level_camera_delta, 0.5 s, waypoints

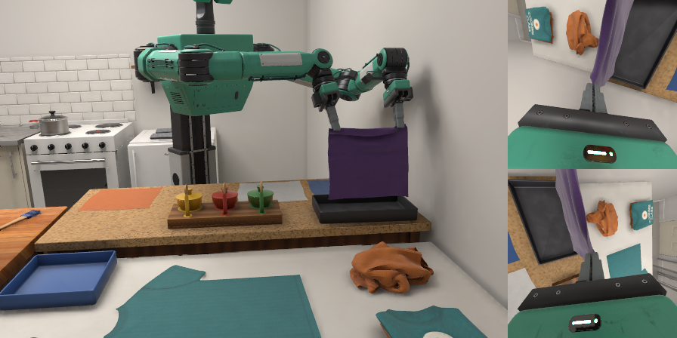R 236 211 1294, 20 89 -42, 2 -43 -90, 2. L 428 210 1303, 1 90 -43, -2 43 90, 2. Base. Camera 503, -1 25 97, 100 3 0

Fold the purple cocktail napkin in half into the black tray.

R500508499500499500499 L500507500500500500498 B500500501
